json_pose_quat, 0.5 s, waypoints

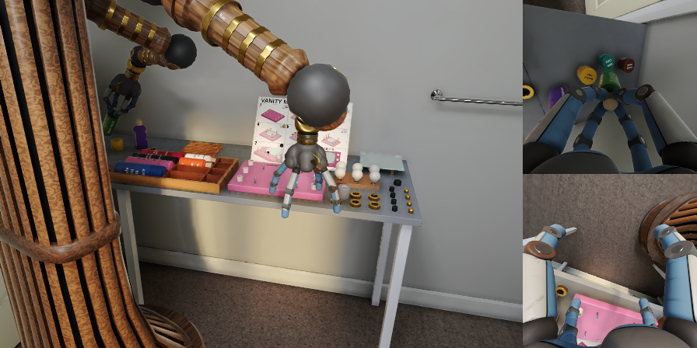R 410 -459 95, 0 0 -100, 0 100 0, 195, tips 0 -110 179, 109 0 179, 0 109 179, -109 0 179. L 531 543 187, -18 50 -85, -87 32 37, 20, tips 0 20 179, 19 0 178, 0 -20 179, -21 0 179. Base. Camera -580 -943 653, 77 50 -40, 55 -84 2
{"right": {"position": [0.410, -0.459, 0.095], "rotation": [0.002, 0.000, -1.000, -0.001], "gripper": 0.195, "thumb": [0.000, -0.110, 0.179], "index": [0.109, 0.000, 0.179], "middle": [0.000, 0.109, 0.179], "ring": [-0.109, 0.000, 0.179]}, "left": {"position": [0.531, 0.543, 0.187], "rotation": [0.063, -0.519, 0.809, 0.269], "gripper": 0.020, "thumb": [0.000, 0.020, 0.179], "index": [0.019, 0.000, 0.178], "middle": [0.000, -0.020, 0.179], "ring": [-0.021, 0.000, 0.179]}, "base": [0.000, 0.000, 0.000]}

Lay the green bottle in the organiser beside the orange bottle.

{"right": {"position": [0.410, -0.458, 0.095]}, "left": {"position": [0.518, 0.350, 0.188], "rotation": [0.089, -0.494, 0.768, 0.397], "gripper": 0.006, "thumb": [0.000, 0.002, 0.169], "index": [-0.006, 0.000, 0.163], "middle": [0.000, 0.006, 0.163], "ring": [0.006, 0.000, 0.163]}}
